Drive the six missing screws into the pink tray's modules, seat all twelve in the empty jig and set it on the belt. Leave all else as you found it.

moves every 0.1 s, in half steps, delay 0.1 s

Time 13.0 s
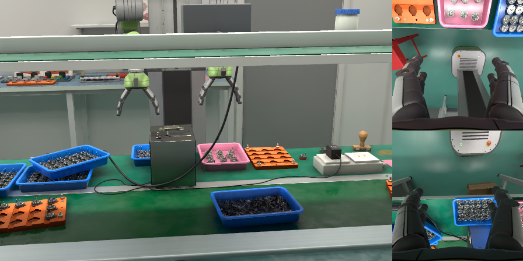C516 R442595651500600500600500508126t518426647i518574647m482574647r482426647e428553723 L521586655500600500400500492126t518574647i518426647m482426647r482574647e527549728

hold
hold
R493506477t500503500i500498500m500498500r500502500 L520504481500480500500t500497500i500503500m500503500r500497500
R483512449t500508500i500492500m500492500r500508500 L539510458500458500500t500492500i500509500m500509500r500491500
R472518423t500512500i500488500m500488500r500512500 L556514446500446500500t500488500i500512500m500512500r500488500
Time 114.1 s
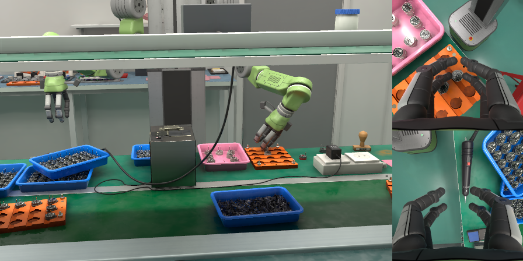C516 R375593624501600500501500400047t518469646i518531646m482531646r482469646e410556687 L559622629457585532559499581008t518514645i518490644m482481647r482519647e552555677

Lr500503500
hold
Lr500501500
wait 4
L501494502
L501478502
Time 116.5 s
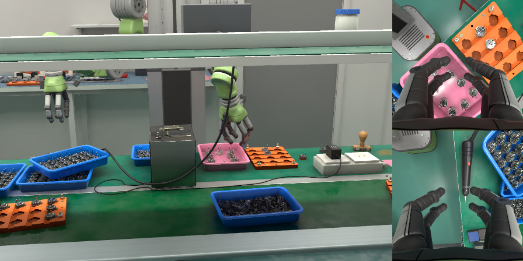C516 R374593624501600500501500400047t518469646i518531646m482531646r482469646e410556687 L534614617524594525573500431027t518522646i518478646m482478647r482522647e524548678

L450502469495594513500
L453500470496586512500
L461500475498572510500
L468500481499558507500
L479504485500542506500
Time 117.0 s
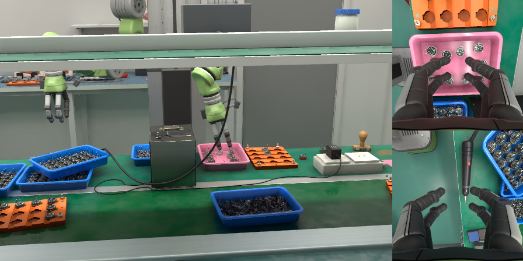C516 R374593624501600500501500400047t518469646i518531646m482531646r482469646e410556687 L521614607524597500496500400027t518522646i518478646m482478647r482522647e520551684

L488510492500526504500
L495514498499512503500
L498514501
L501508502
hold
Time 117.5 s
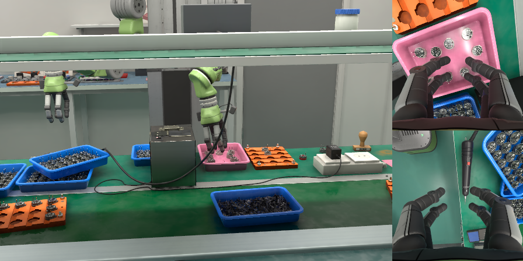C516 R374593624501600500501500400047t518469646i518531646m482531646r482469646e410556687 L517618604521598495474500404027t518522646i518478646m482478647r482522647e519552684

hold
hold
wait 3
L502514504
L502528504
L501524502
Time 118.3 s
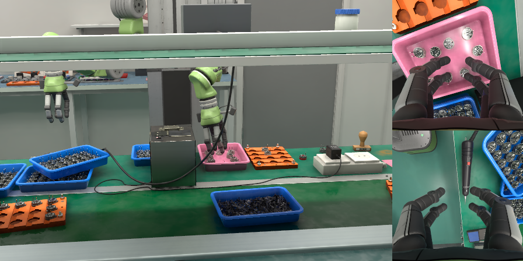C516 R374593624501600500501500400047t518469646i518531646m482531646r482469646e410556687 L517619605521598495474500403027t518522646i518478646m482478647r482522647e519552684

L503512501
L506508504
L510504504
L517502504
L524502505
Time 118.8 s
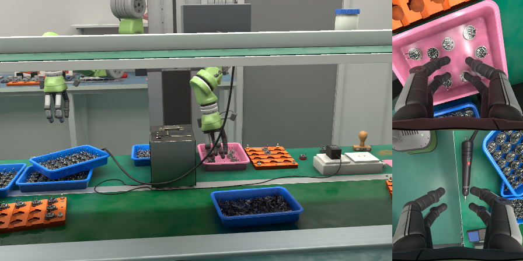C516 R374593624502600500501500400047t518469646i518531646m482531646r482469646e410556687 L518623605520598494474500403027t518522646i518478646m482478647r482521646e519554684

L528502504r500500501
L526502504
L517502504
hold
Lr500502501
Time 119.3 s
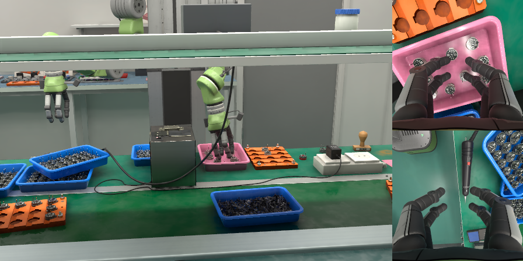C516 R374593624501600500501500400047t518469646i518531646m482531646r482469646e410556687 L523623605520598494474500403027t518522646i518478646m482478647r482520646e521554685

hold
L502500504
L502484504r500503501
L501466502500498500500
L500458500499484498500r500501500
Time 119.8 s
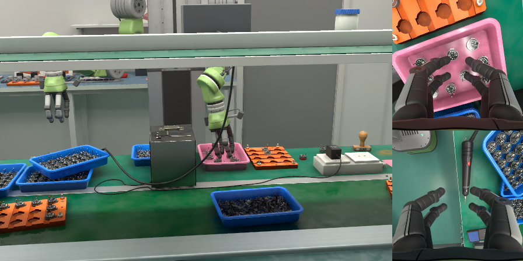C516 R374593624501600500501500400047t518469646i518531646m482531646r482469646e410556687 L523621605520598494474500403027t518522646i518478646m482478647r482522647e521554685

L498462501501464497500r500499499
L496476500500438496500
L492492497501418493500
L490498496503408492500
L488498496503410492500
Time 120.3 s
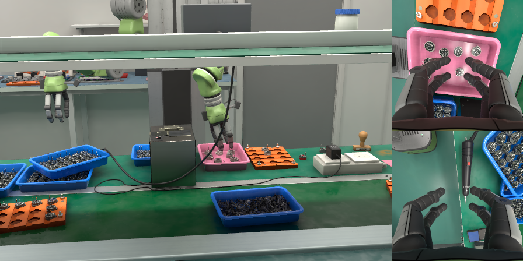C516 R374593625501600500501500400047t518469646i518531646m482531646r482469646e410556687 L522615605524597507527500404027t518522646i518478646m482478647r482521646e520550678

L490502498502428495500
L493508499501448497500
L496514502501472497500
L501514502500490500500
L501510502
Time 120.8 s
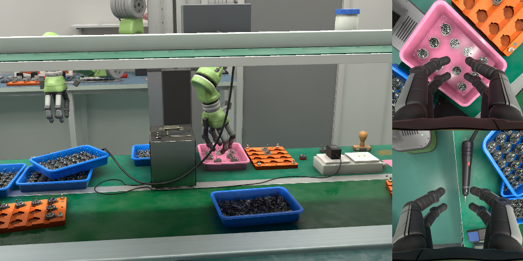C516 R374593624501600500501500400047t518469646i518531646m482531646r482469646e410556687 L519617604521595521570500429027t518522646i518478646m482478647r482521646e518546667

hold
hold
hold
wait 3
L504512505
L505526507
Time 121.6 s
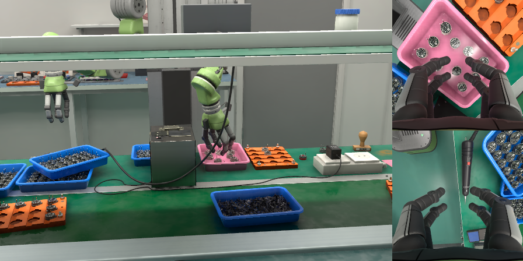C516 R374593624501600500501500400047t518469646i518531646m482531646r482469646e410556687 L519618604521596521571500429027t518522646i518478646m482478647r482521646e518546667

L504530505
L502526504t500498500i500502500m500503500r500498500
L502516504t500495500i500505500m500505500r500496500
L502508504m500505500
Lt500495500i500505500m500505500r500496500
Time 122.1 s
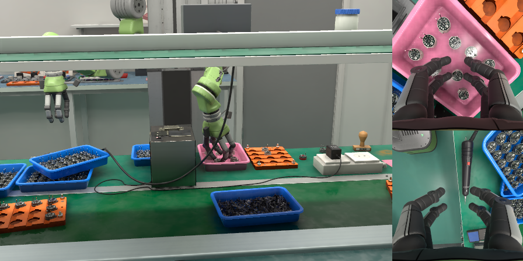C516 R374593624501600500501500400047t518469646i518531646m482531646r482469646e410556687 L520625605521596521571500429022t518518646i518481646m482481647r482519646e518549667

Lt500499500i500501500m500502499r500499500
Lt500497499i500505498m500507498r500494498
Lt500497498i500506497m500509496r500491497
Lm500509497
L501496502t500498499
L501480502
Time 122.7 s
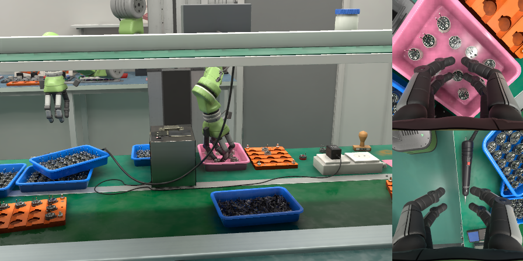C516 R374593624501600500501500400047t518469646i518531646m482531646r482469646e410556687 L520625605521596521571500429009t518513645i518488644m482483646r482519646e518549667

L505460502500502500500i500501500
L517450504500512500500
L534450503500524500500
L566468503500548500500
L597488503500572500500
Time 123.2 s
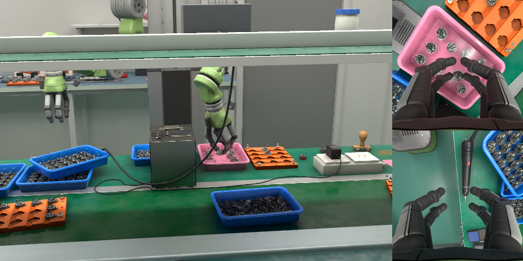C516 R374593624502600500501500400047t518469646i518531646m482531646r482469646e410556687 L523616605522596518564500423007t518512645i518490644m482483646r482519646e520547670

Re499502498 L617498505500588500500e540514553
L625500504500598500500
L627500503499602498500
L625500504499602498500
L614498504499594498500
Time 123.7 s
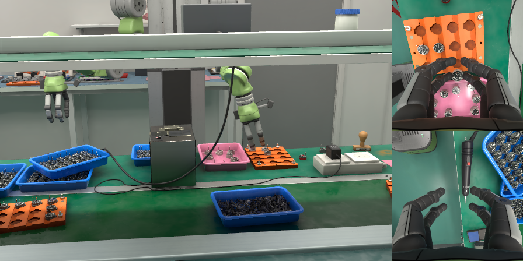C516 R374593624502600500501500400047t518469646i518531646m482531646r482469646e410557687 L555614605528596496486500401006t518512645i518490644m482483646r482519646e530551684

L599500504499584498500
L572512502499560498500
L544526501499536498500
L518530501499518498500
L503528503
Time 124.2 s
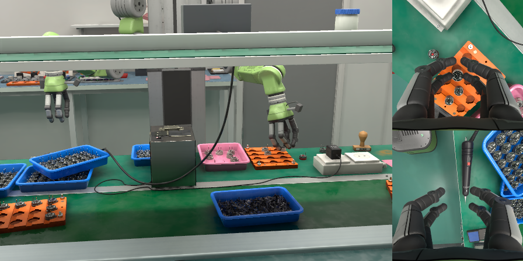C516 R375593625501600500501500400047t518469646i518531646m482531646r482469646e410557687 L577617605520596479428500431006t518512645i518490644m482483646r482519646e539553690

L499516503
L499504503498500501500
hold
hold
hold
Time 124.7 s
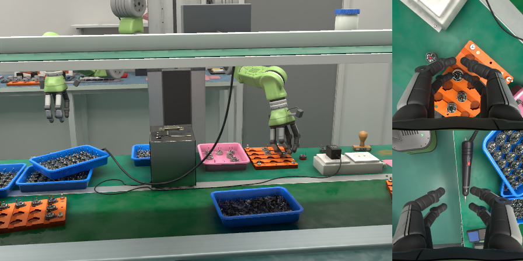C516 R374593625501600500501500400047t518469646i518531646m482531646r482469646e410557687 L578621605520596478426500433006t518512645i518490644m482483646r482519646e540555691

hold
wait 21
L502500499500502500500
hold
L500502500
L501502502
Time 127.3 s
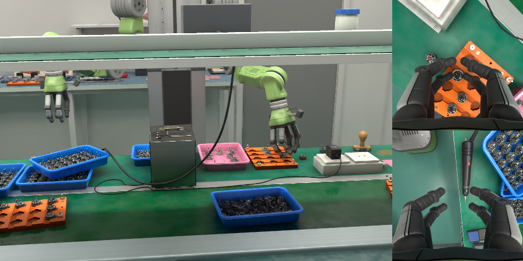C516 R374593624501600500501500400047t518469646i518531646m482531646r482469646e410557687 L578621604520596478426500433006t518512645i518490644m482483646r482519646e540555691

L501502502
L501502502
L501502502
L499502503
L499502503
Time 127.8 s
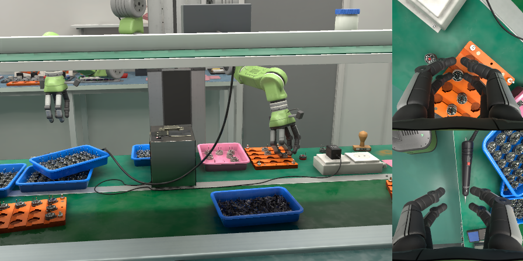C516 R374593624501600500501500400047t518469646i518531646m482531646r482469646e410557687 L578622604520596478426500433006t518512645i518490644m482483646r482519646e540555690

hold
L501502502
hold
hold
hold
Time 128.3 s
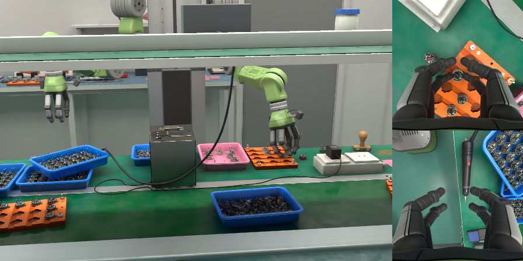C516 R374593625501600500501500400047t518469646i518531646m482531646r482469646e410557687 L578623604520596478426500433006t518512645i518490644m482483646r482519646e540555690

hold
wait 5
L501496502
L501492502
L501492502
L501492502
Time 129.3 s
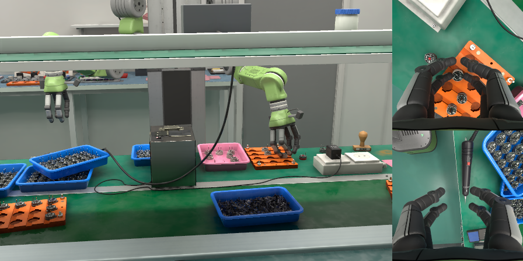C516 R374593624501600500501500400047t518469646i518531646m482531646r482469646e410557687 L578622604520596478426500433006t518512645i518490644m482483646r482519646e540555691

hold
hold
hold
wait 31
L501500502502500504500
L502502499503498507500
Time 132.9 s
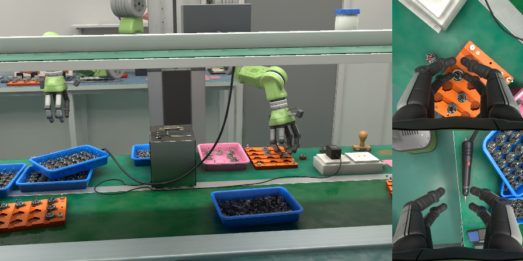C516 R374593624501600500501500400047t518469646i518531646m482531646r482469646e410557687 L578621604520596478426500433006t518512645i518490644m482483646r482519646e540555691

L502504499
hold
L499502503
L499502503
L501502502
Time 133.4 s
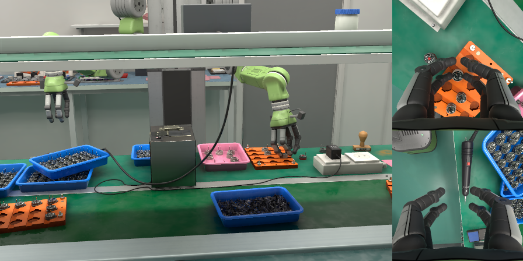C516 R375593624501600500501500400047t518469646i518531646m482531646r482469646e410557687 L578622604517596480426499433006t518512645i518490644m482483646r482519646e541554689

L501502502
hold
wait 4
L501498502
hold
hold
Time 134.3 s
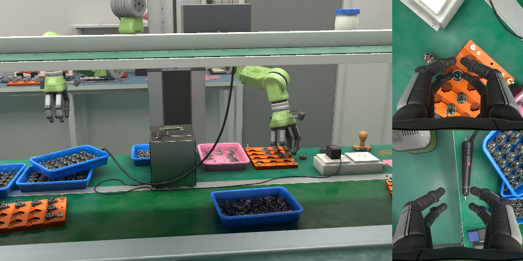C516 R374593624501600500501500400047t518469646i518531646m482531646r482469646e410557687 L578623604517596480426499433006t518512645i518490644m482483646r482519646e541554689

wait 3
L500498504
Lt500502501i500497501m500505498r500494498
Lt500506501i500492502m500500499r500499499
Lt500509502i500489503m500496500r500502500
Lm500496500r500503500
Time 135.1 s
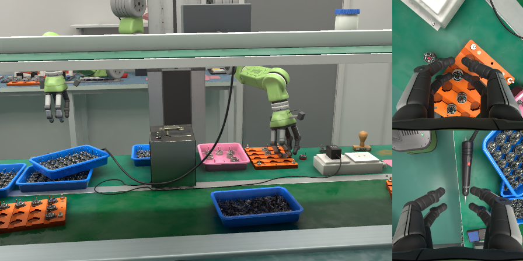C516 R374593625501600500501500400047t518469646i518531646m482531646r482469646e410557687 L578623605517596480426499433014t518516645i518486645m482482646r482519646e541554689

hold
hold
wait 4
L501498502
L501494502
L501480502
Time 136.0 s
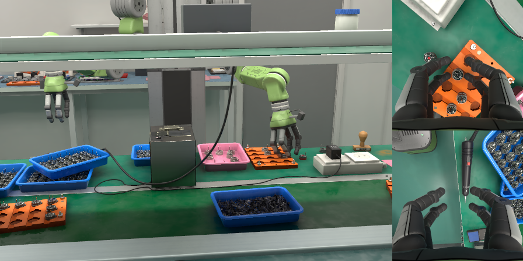C516 R374593624501600500501500400047t518469646i518531646m482531646r482469646e410557687 L578623605517596480426499433026t518521647i518479647m482478646r482522646e541554689

L496466502501498502500
L472462505507490506500
L440470508511480511500
L397486508517468519500
L363498510522456527500
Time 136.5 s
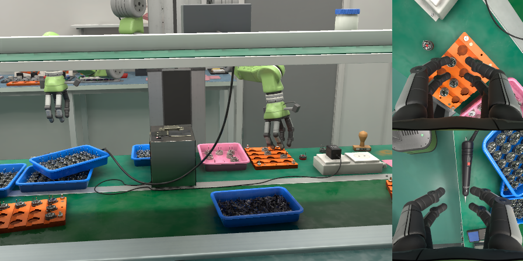C516 R375593625501600500501500400047t518469646i518531646m482531646r482469646e410557687 L569615606513598486434498425026t518521647i518479647m482478646r482522646e539552688

L347498508523452534500
Re499502498 L350498504521452535500e474484470
L376502504514460529500
L410506503509472522500
L451512503504484516500
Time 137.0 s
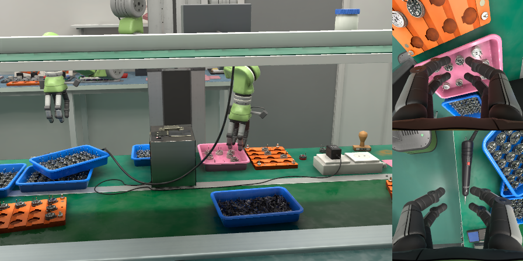C516 R374593624501600500501500400047t518469646i518531646m482531646r482469646e410557687 L531616607488599504469500405026t518521647i518479647m482478646r482522646e532549682

L486516502
L500512500
hold
L501498502500500500500
L502498504
hold
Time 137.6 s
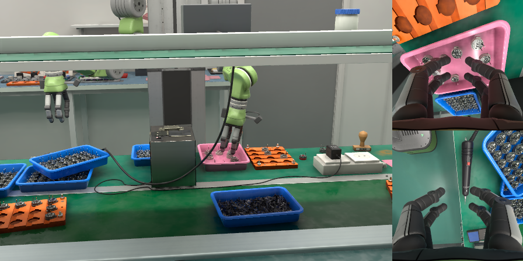C516 R374593624501600500501500400047t518469646i518531646m482531646r482469646e410557687 L527618607483598504474500403026t518521647i518479647m482478646r482522646e531550681

hold
hold
L501512502
L500526504
L500532504
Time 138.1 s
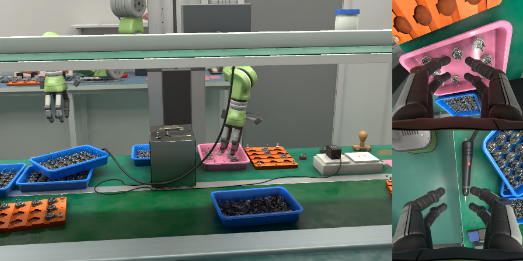C516 R374593625501600500501500400047t518469646i518531646m482531646r482469646e410557687 L527620607483598505474500403026t518521647i518479647m482478646r482522646e531550681

L501526502t500497500i500503500m500502500r500498500
L501516502t500495500i500505500m500504500r500496500
L501506502t500495500i500505500m500504500r500496500
L501502502t500499500i500501500m500504500r500496500
Lt500501499m500504500r500496500
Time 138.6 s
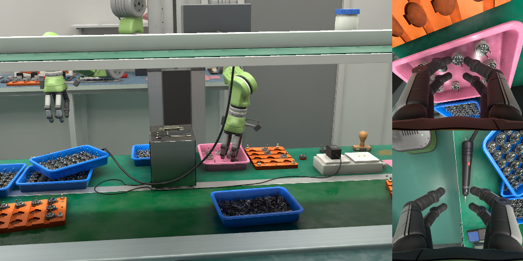C516 R374593624501600500501500400047t518469646i518531646m482531646r482469646e410557687 L527625607483598504474500403021t518518647i518481647m482482646r482519646e531552681

Lt500497499i500504499m500501500r500499500
Lt500493498i500509497m500505498r500495498
Lt500492498i500510496m500506497r500494497
L502496504i500510497
L502480504m500503499r500497499
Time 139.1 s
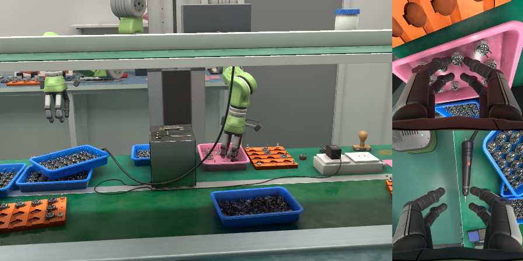C516 R374593624501600500501500400047t518469646i518531646m482531646r482469646e410557687 L527626607483599504474500403020t518518646i518482647m482488644r482512644e531552681

L503462501
L508450499500492500500
L517450495500480500500
L537468489500460500500
L553488482500440500500
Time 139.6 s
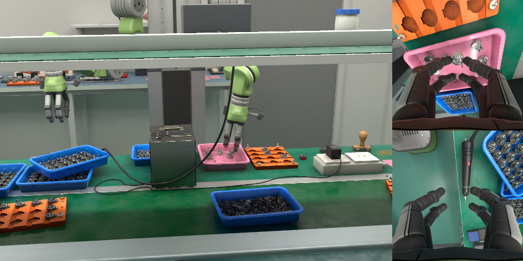C516 R374593625502600500501500400047t518469646i518531646m482531646r482469646e410557687 L530615606483599502485499401020t518517647i518482647m482490644r482511644e532550682

L571498477500422500500
L584498473500410500500
L589500474500406500500
L591498473500404500500
L591498475499404498500
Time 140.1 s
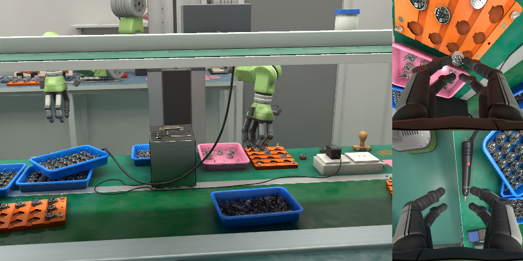C516 R374593624501600500501500400047t518469646i518531646m482531646r482469646e410557687 L551615599486598490560500420020t518517647i518482647m482490644r482510644e539552680

L590498477499406498500
L584498482499416498500
L572500485499428498500
L548512491500450500500
L527524497498470501500
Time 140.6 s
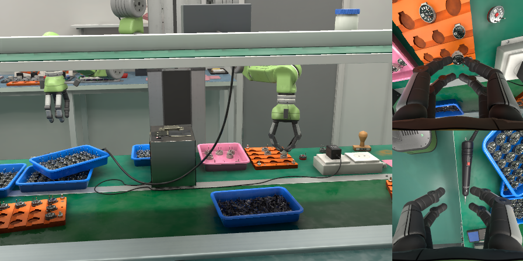C516 R375593624501600500501500400047t518469646i518531646m482531646r482469646e410557687 L574615593498599483599500486018t518517646i518483647m482490644r482510644e546551676

L512530502499486498500
L503528501499496498500t500496499i500505498m500497501r500503501
L499516503
hold
L501498502
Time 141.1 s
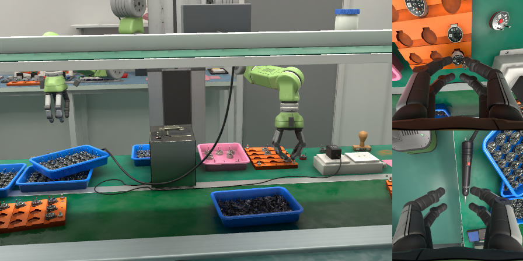C516 R374593624501600500501500400047t518469646i518531646m482531646r482469646e410557687 L576622592499598483600500495018t518517647i518483646m482488645r482513645e548552675

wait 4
L500498504
L501500508
L503502507
L502504504
hold
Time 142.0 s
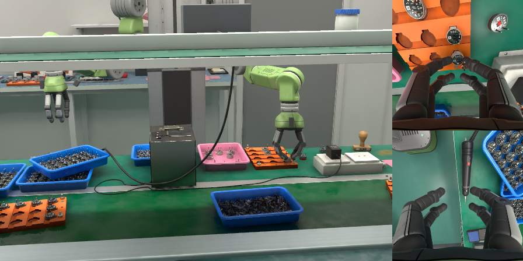C516 R374593625501600500501500400047t518469646i518531646m482531646r482469646e410557687 L576622593499598483600500495018t518517647i518482646m482487645r482513645e548552675

hold
hold
Lt500498499i500503499
Lt500499500i500501500
Lt500501500i500499500m500499500r500501500
Lt500502500i500498500m500498500r500502500
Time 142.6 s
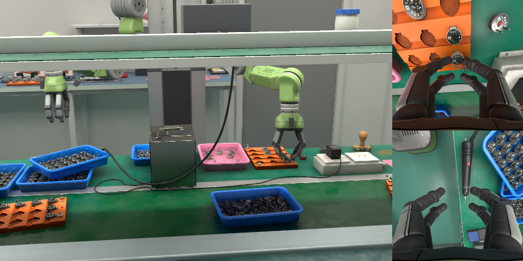C516 R374593624501600500501500400047t518469646i518531646m482531646r482469646e410557687 L576622593499598483600500495019t518517647i518482647m482487645r482513645e548552675

Lt500503500i500498500m500497500r500503500
Lt500503500i500497500m500496500r500504500
Lt500503500i500498500m500496501r500504501
Lm500496501r500504501
Lm500496502r500504502
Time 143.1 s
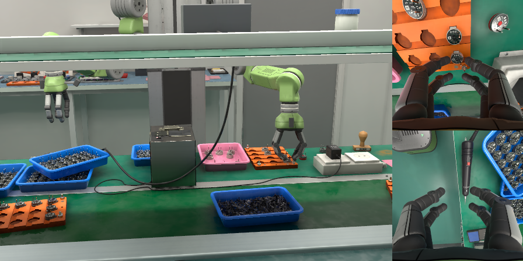C516 R375593624501600500501500400047t518469646i518531646m482531646r482469646e410557687 L576622593499598483600500495027t518521647i518479647m482482645r482518645e548552675

Lm500497501r500503501
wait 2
Lm500499500r500501500
L499496503
L499486503
L501472502
L490466506500504500500
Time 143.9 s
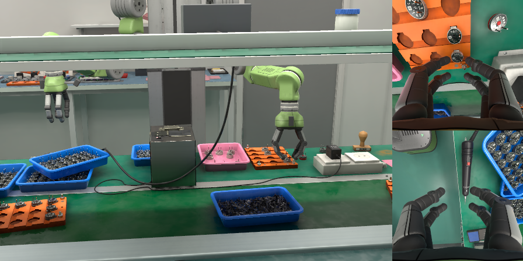C516 R375593624501600500501500400047t518469646i518531646m482531646r482469646e410557687 L576621593499598483600500495027t518521647i518478647m482479646r482521646e548552675

L469466513500514500500
L438476524500526500500
L406490535500538500500
L386498544500548500500
L377500547501552502500
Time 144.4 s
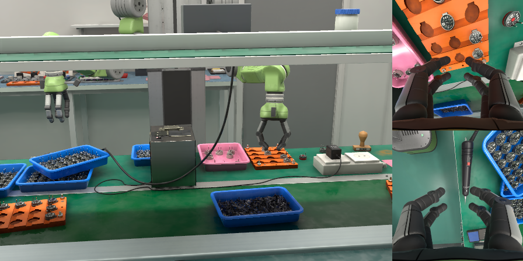C516 R375593624501600500501500400047t518469646i518531646m482531646r482469646e410557687 L560615599496598483596499472027t518522647i518478647m482479646r482522646e541555682

L377500547501552502500
L379500548501550502500
L399504543501544502500
L426510531501532502500
L458514518501520502500
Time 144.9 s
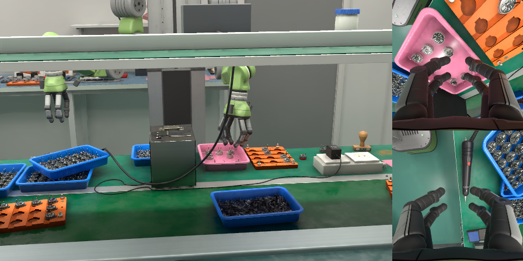C516 R374593625501600500501500400047t518469646i518531646m482531646r482469646e410557687 L529615611489598486575499433027t518522647i518478647m482479646r482522646e530560695

L483518507
L497516503
L501506502
L501500502
L501500502500500500500
hold
L501498502
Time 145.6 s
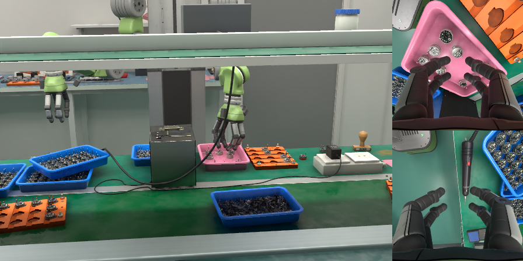C516 R374593625501600500501500400047t518469646i518531646m482531646r482469646e410557687 L525619612488598488570500429027t518522647i518478647m482479646r482522646e529562697

hold
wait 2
L502514504
L502526504
L502530504
L503526501t500497500i500503500m500502500r500498500
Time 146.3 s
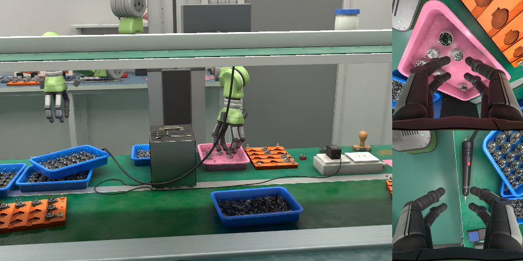C516 R374593625501600500501500400047t518469646i518531646m482531646r482469646e410557687 L525622612488598488570500429027t518522647i518478647m482479646r482522646e529562697

L501518502t500495500i500505500m500505500r500495500
L501506502t500495500i500505500
Lt500499500i500502500m500505500r500495500
Lt500498499i500503499m500501500r500499500
Lt500494498i500508497m500505498r500495498
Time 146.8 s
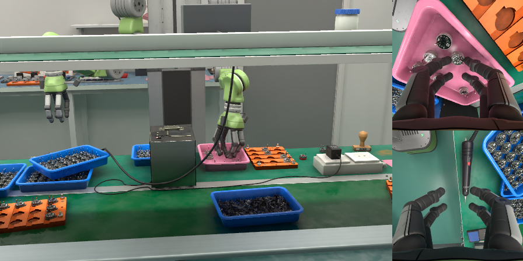C516 R374593625501600500501500400047t518469646i518531646m482531646r482469646e410557687 L525625612488598487570500429022t518519647i518481647m482484646r482516646e529563697

Lt500492497i500510496m500506497r500494497
Li500510497m500506498r500494498
L501498502t500493498
L501480502
L504462500
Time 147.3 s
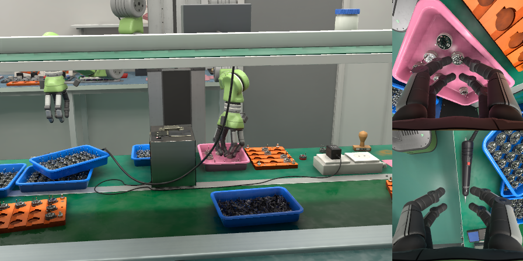C516 R374593624501600500501500400047t518469646i518531646m482531646r482469646e410557687 L525625613488598488570500429020t518518647i518482647m482490644r482510644e529563697

L520450496500498500500
L542450491
L575468482500496500500
L604488474500492500500
L616498471500490500500
